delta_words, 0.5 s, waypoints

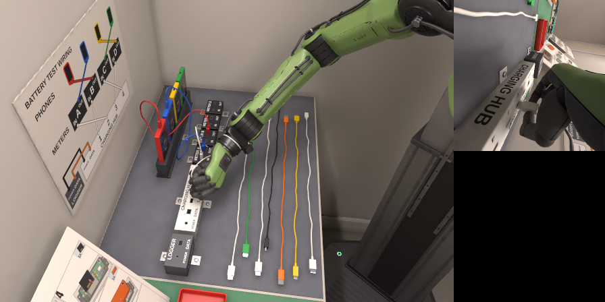R -101 772 600, -87 49 -9, 9 -1 -100, 4, tips 17 33 106, 18 59 108, 7 45 63, -10 43 55. Base. Camera 824, 0 73 69, 100 0 0

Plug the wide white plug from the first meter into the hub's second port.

R right 1 down 1 away 1 tipright 1 close 4t501508496i502492496m500499501r500499501 B500500500
